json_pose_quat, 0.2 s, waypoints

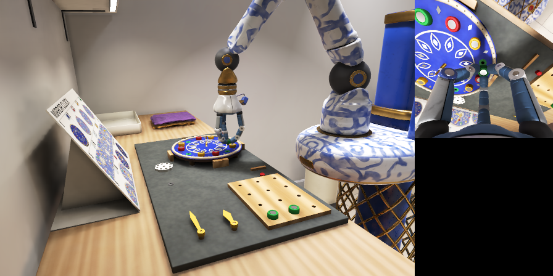R 405 -134 906, 1 0 -100, 6 100 0, 15, tips 0 -16 146, 13 8 145, -13 7 146. Base. Camera 741 656 1176, -30 -91 -29, -94 33 -4
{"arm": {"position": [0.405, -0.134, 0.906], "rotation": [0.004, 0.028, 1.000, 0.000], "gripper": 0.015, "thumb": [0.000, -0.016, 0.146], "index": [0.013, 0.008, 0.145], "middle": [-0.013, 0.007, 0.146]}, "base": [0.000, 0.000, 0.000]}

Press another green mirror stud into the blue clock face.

{"arm": {"position": [0.407, -0.134, 0.902], "gripper": 0.000, "thumb": [0.000, 0.006, 0.133], "index": [-0.012, -0.008, 0.126], "middle": [0.013, -0.009, 0.126]}}
